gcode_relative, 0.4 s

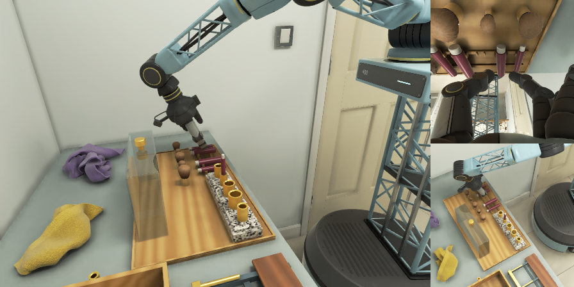R 768 49 72, -40 -17 -90, 25 -97 7, 27, tips 0 -27 175, 30 124 158, 0 23 178, -30 123 159. Base. Camera 697 876 417, 2 -92 -40, -100 -1 -4

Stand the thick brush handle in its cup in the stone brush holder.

G91 G1 X2.2 Y0.2 Z-3.2 A-0.1 B0.1 C1.5 S27.6
